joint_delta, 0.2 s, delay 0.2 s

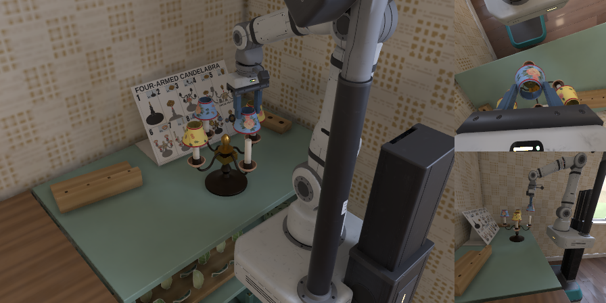R joints 6 -11 127 0 64 5, 367 -35 337, 0 0 -100, 19 98 0, 54. Torso joints 478. Base. Camera -419 694 928, 64 -53 -56, -64 -77 -1

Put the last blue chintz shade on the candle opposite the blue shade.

R512517531501453491496 B500500500
